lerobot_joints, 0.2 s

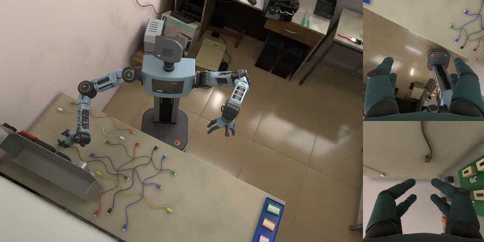R joints 51 72 -62 82 34 -102 24, 416 -637 116, -22 -74 -63, 96 -29 0, 29, tips 19 -23 131, 19 23 131, -19 23 131, -19 -23 131. L joints 153 40 -129 74 -50 109 -65, 455 298 461, 0 0 -100, 0 -100 0, 112, tips 19 66 131, 19 -66 131, -19 -66 131, -19 66 131. Torso joints 645. Base. Camera 1075 -7 1730, -46 6 -89, -3 100 8
{"right_j1.pos": 51.2, "right_j2.pos": 71.7, "right_j3.pos": -61.6, "right_j4.pos": 82.0, "right_j5.pos": 33.8, "right_j6.pos": -102.2, "right_j7.pos": 24.5, "right_grip.pos": 26, "right_thumb_x.pos": 18.6, "right_thumb_y.pos": -22.7, "right_thumb_z.pos": 130.8, "right_index_x.pos": 18.6, "right_index_y.pos": 22.5, "right_index_z.pos": 130.9, "right_middle_x.pos": -18.6, "right_middle_y.pos": 22.6, "right_middle_z.pos": 130.9, "right_ring_x.pos": -18.6, "right_ring_y.pos": -22.6, "right_ring_z.pos": 130.9, "left_j1.pos": 152.8, "left_j2.pos": 40.3, "left_j3.pos": -129.3, "left_j4.pos": 74.3, "left_j5.pos": -49.6, "left_j6.pos": 109.4, "left_j7.pos": -65.3, "left_grip.pos": 100, "left_thumb_x.pos": 18.6, "left_thumb_y.pos": 66.1, "left_thumb_z.pos": 131.0, "left_index_x.pos": 18.6, "left_index_y.pos": -66.1, "left_index_z.pos": 131.1, "left_middle_x.pos": -18.6, "left_middle_y.pos": -66.1, "left_middle_z.pos": 131.1, "left_ring_x.pos": -18.6, "left_ring_y.pos": 66.1, "left_ring_z.pos": 131.0, "t1.pos": 645.0, "forward.pos": 0.0, "left.pos": 0.0, "turn_left.pos": 0.0}

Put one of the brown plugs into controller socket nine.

{"right_j1.pos": 53.9, "right_j2.pos": 65.3, "right_j3.pos": -60.5, "right_j4.pos": 65.0, "right_j5.pos": 33.2, "right_j6.pos": -99.6, "right_j7.pos": 21.9, "right_grip.pos": 26, "right_thumb_x.pos": 18.6, "right_thumb_y.pos": -22.8, "right_thumb_z.pos": 130.9, "right_index_x.pos": 18.6, "right_index_y.pos": 22.8, "right_index_z.pos": 130.9, "right_middle_x.pos": -18.6, "right_middle_y.pos": 22.8, "right_middle_z.pos": 130.9, "right_ring_x.pos": -18.6, "right_ring_y.pos": -22.8, "right_ring_z.pos": 130.9, "left_j1.pos": 152.9, "left_j2.pos": 40.4, "left_j3.pos": -129.3, "left_j4.pos": 74.3, "left_j5.pos": -49.6, "left_j6.pos": 109.5, "left_j7.pos": -65.3, "left_grip.pos": 100, "left_thumb_x.pos": 18.6, "left_thumb_y.pos": 66.1, "left_thumb_z.pos": 131.0, "left_index_x.pos": 18.6, "left_index_y.pos": -66.1, "left_index_z.pos": 131.1, "left_middle_x.pos": -18.6, "left_middle_y.pos": -66.1, "left_middle_z.pos": 131.1, "left_ring_x.pos": -18.6, "left_ring_y.pos": 66.1, "left_ring_z.pos": 131.0, "t1.pos": 645.0, "forward.pos": -0.2, "left.pos": -0.2, "turn_left.pos": 0.0}
